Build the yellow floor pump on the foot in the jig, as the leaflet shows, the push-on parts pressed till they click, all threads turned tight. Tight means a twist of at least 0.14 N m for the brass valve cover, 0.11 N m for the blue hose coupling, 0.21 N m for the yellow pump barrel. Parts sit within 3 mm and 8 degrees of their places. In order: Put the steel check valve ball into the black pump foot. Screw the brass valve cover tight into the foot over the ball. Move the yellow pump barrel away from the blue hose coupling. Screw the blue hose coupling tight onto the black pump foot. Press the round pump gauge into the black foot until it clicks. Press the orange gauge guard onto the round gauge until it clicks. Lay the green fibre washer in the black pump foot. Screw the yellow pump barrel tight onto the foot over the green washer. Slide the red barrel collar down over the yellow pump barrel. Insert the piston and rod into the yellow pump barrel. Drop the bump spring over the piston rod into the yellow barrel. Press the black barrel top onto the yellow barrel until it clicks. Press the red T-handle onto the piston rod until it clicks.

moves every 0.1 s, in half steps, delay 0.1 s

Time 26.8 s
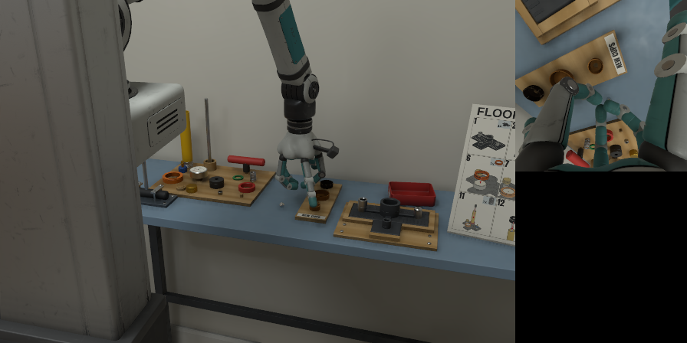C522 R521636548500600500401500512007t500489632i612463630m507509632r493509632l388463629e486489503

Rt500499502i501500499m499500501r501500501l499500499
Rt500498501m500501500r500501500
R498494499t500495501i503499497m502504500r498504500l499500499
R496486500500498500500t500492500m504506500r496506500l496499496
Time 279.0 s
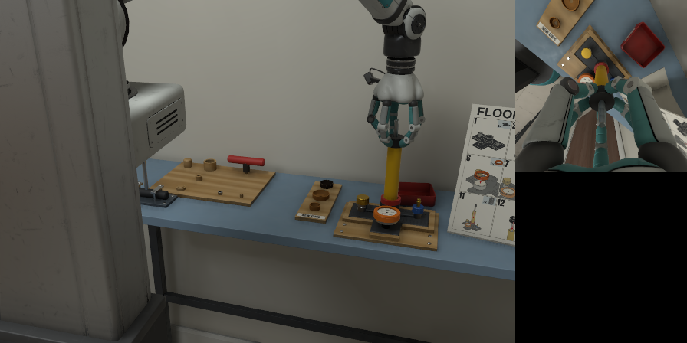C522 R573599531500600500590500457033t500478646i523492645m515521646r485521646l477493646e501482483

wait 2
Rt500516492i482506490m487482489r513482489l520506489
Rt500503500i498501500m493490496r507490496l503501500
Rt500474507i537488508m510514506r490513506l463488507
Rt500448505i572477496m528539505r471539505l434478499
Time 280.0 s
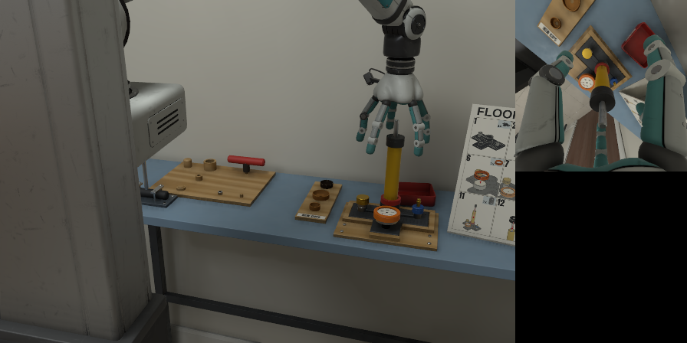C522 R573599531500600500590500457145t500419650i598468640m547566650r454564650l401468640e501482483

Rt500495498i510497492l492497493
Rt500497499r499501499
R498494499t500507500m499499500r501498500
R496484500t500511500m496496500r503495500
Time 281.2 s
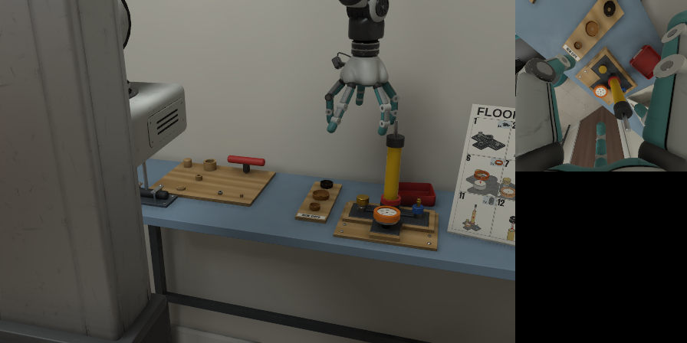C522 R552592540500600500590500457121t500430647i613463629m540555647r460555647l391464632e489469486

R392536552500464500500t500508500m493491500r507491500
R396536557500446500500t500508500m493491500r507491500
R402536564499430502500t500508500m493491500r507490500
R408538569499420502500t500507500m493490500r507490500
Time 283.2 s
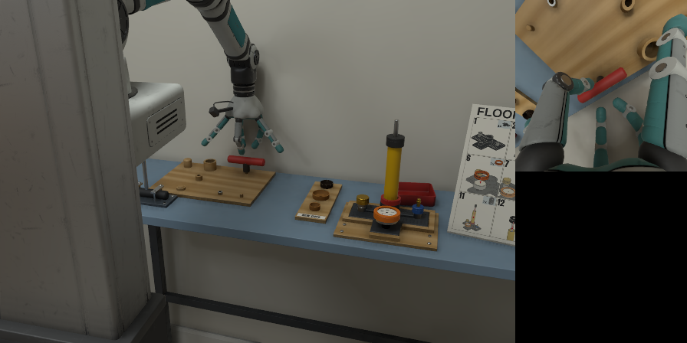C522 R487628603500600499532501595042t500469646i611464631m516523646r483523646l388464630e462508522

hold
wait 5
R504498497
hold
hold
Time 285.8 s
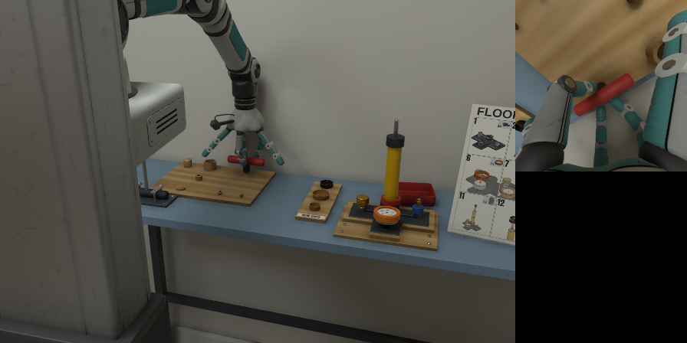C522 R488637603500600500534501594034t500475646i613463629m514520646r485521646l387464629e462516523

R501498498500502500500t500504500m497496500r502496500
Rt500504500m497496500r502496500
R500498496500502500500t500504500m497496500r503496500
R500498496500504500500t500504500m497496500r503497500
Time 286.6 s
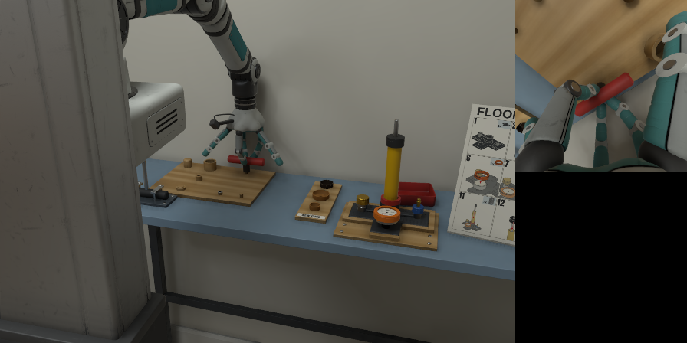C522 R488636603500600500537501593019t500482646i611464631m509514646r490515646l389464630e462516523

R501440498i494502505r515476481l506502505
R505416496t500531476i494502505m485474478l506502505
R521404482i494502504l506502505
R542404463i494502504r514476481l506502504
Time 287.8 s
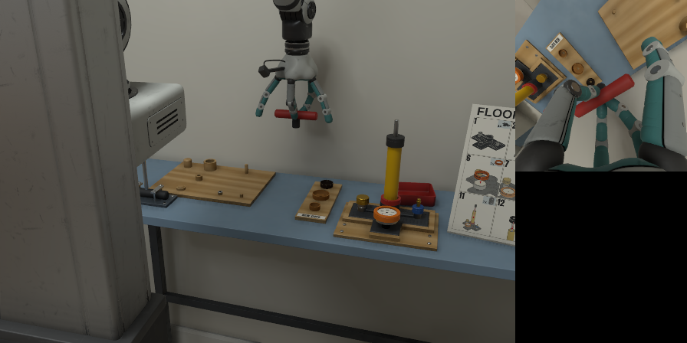C522 R523594573500600500535500594017t500483645i590471645m508514646r491514645l410471645e476476503

R596450419500498500500
R596450419
R596450419498498499500
R598450420
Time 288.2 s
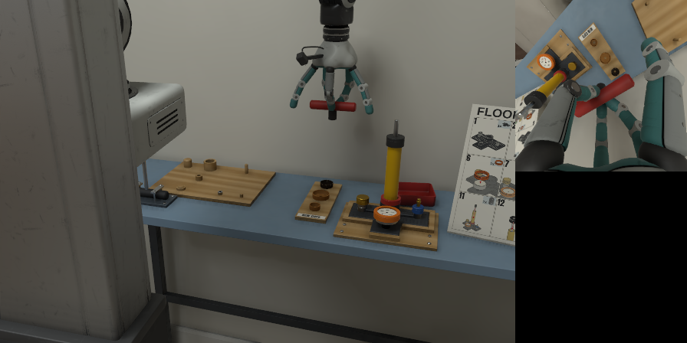C522 R544584556500600501534500594017t500483645i590471645m508514646r491514645l410471645e483470492

R596454419m488472478
R593456420500498500500
R584468429r511475482
R569484441
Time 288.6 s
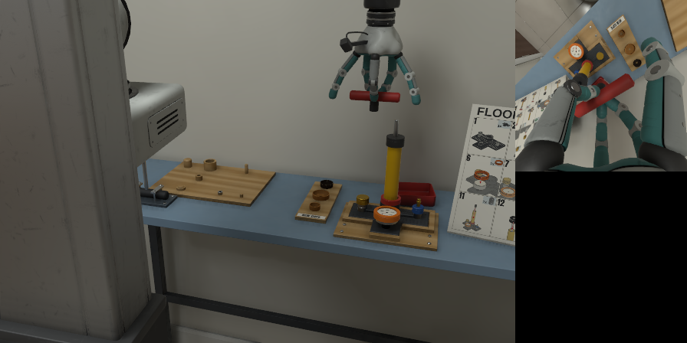C522 R565574538500600501533500594017t500483645i590471645m508514646r491514645l410471645e491468483

R544500462m489471478
R522510480
R505508491
R500502496
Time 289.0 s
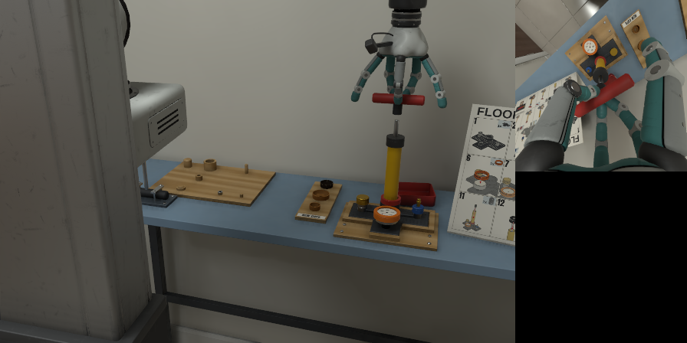C522 R574575531499600500533500594017t500483645i590471645m508514646r491514645l410471645e496471479

hold
Rm489471479r510475483
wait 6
R496496498m490471479r509475483
R494496499
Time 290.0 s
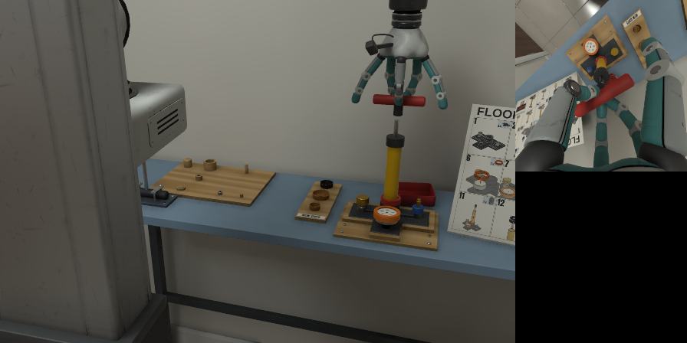C522 R574576531500600500533500594017t500483645i590471645m508514646r491514645l410471645e496472479

hold
hold
hold
R498500499
R497504501500502500500m491471479r508475484
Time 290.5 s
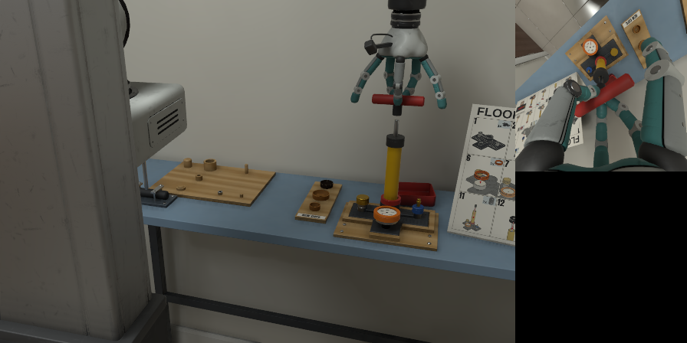C522 R573575531500600500533500594017t500483645i590471645m508513646r491514645l410471645e496471479

R497506501499504502500
R497508501
R498508499
R498508499
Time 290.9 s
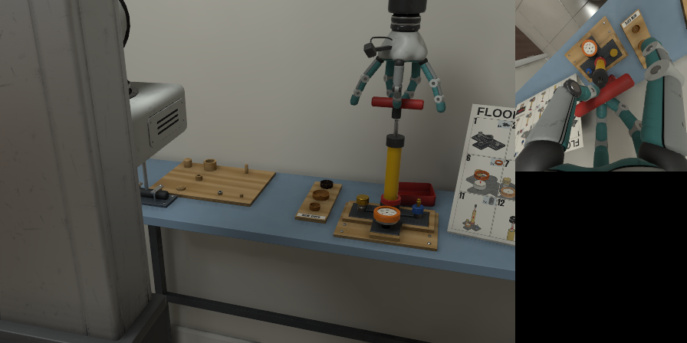C522 R573578532499600500535501594017t500483645i590471645m508513646r491514645l410471645e496473480

R498508499
R498508499
R496508498m492470479r507475484
R496508498
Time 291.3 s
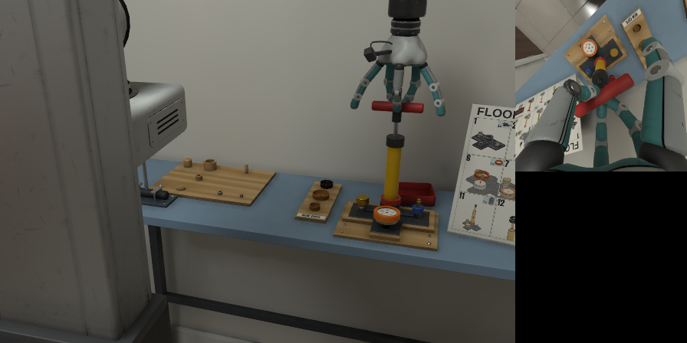C522 R573580532499600500535501594017t500483645i590471645m508513646r491514645l410471645e497474480

R496508498
R496508498
R496508498
R496508498
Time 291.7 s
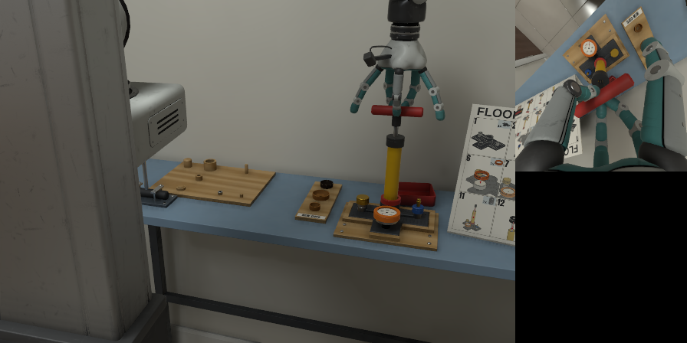C522 R573582532499600500535501594017t500483645i590471645m509513646r491514645l410471645e497475481

R496508498
R496508498r506475484
R496506498
R496496498
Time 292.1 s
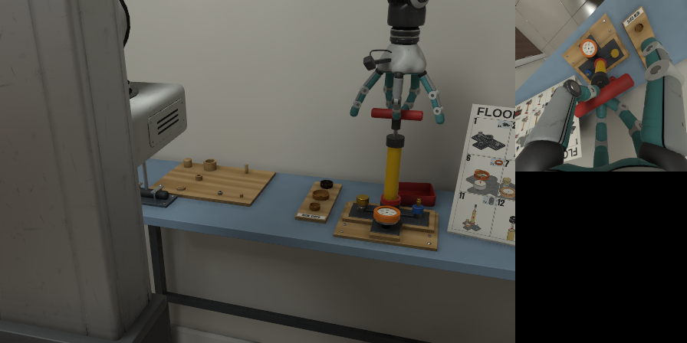C522 R573584532499600500535501594017t500483645i590471645m509513646r491514645l410471645e498475481

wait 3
Rm493470479r505475485
hold
R496500498t500536469m492468476r507473482
R496508498m491467476r508473482
R496514498t500535471
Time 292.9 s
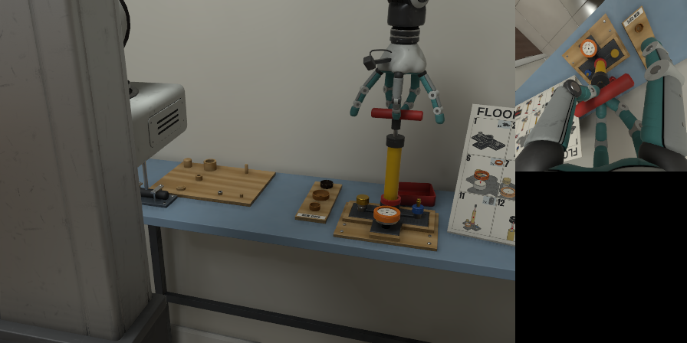C522 R573584532499600500535501594017t500483645i590471645m508513645r490514645l410471645e498475481

R496520498
R496526498
R496530498m481473475r518474477
hold
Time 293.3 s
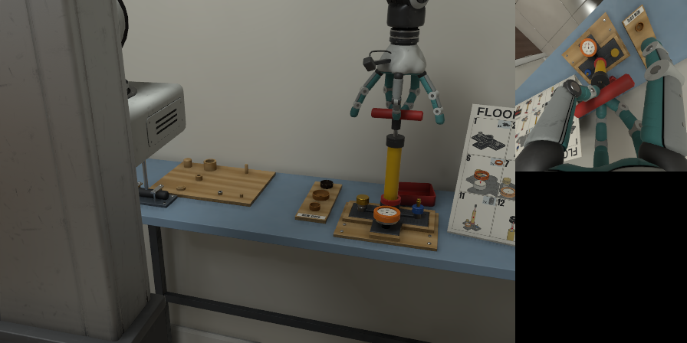C522 R573584532500600500535500594017t500483645i590471645m508513645r491514645l410471645e498476481

R495530497
hold
hold
R496514498t500522486m489481487r511483488
R496500498499502502500t500504498m498496498r502497498
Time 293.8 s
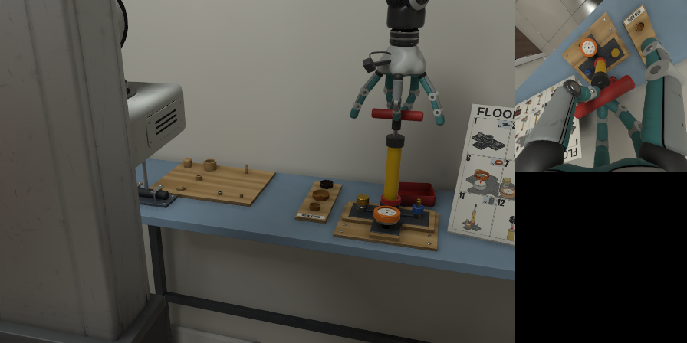C522 R573584532500600500534500594016t500484644i590471645m506515645r492515644l410471645e498476481

R496500498t500499500m501500500r499500500
R496498498500502500500
R496488498t500500499m500500499r500500499
R496472498500498500500t500500499m501500499r500500499
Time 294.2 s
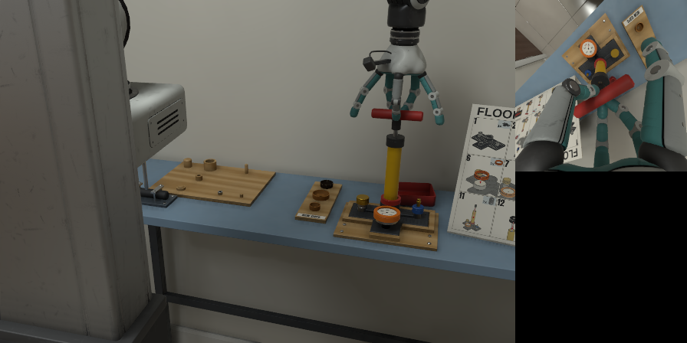C522 R573584532499600500536501593020t500482645i590471645m507516646r491516645l410471645e498476481

R496442498t500497499m503503499r498503499
R498418499t500491501i510497494m508508501r494507501l490497494
R498408499t500487502i516495491m510510502r491509502l487496492
R498414499t500486502i516495490m510510502r490510502l487496492
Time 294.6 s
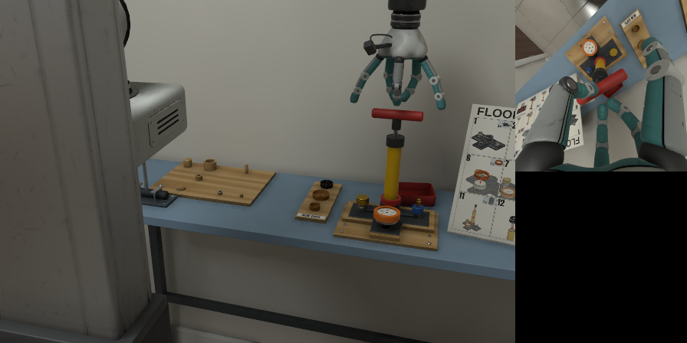C522 R573573532499600500535501594028t500478645i591470644m510519645r489519644l409470644e495471479

R496438498t500487501i512496491m509510501r491510501l489497493
R498464499t500488500i505499496m508510500r492510501l492497494
R499484497t500488500i508498493m508510500r492510500l493497494
Rt500489500i507498494m508509500r493510500l494498495
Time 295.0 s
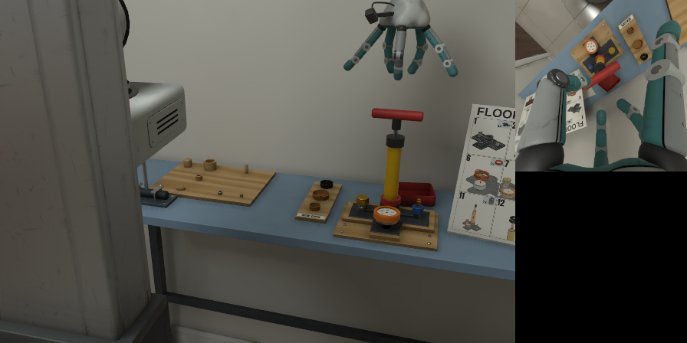C522 R573560532499600500535501594061t500461646i606465635m522531647r478531646l393466634e493467478

Rt500493500i504499496m505506500r495507500
R496498498t500497500
hold
hold
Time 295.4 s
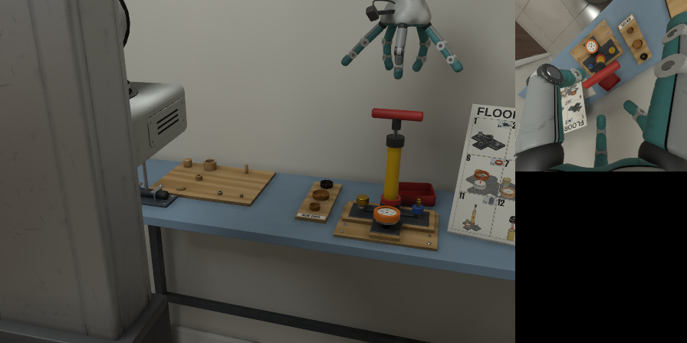C522 R573559532499600500535501594083t500450646i612464630m529539647r471540646l387463629e493467477

hold
hold
hold
hold
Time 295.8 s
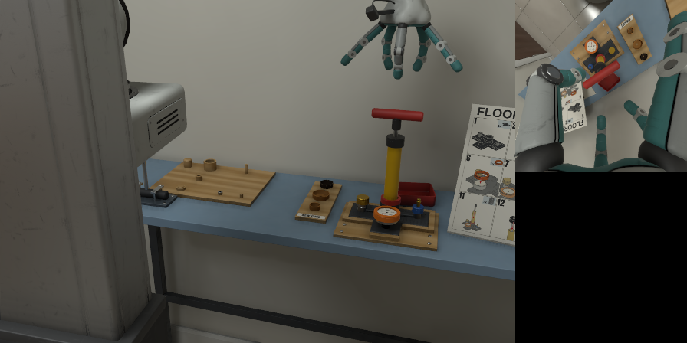C522 R573559532499600500535501594083t500450646i613464629m529540647r471540646l387463629e493467477

hold
hold
hold
hold
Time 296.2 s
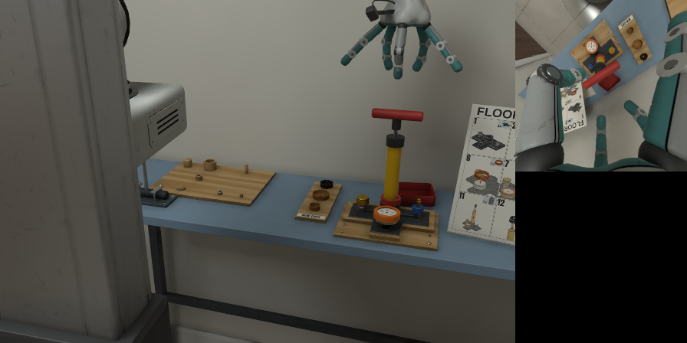C522 R573559532499600500535501594083t500450646i613464629m529540647r471540646l387463629e493467477

done
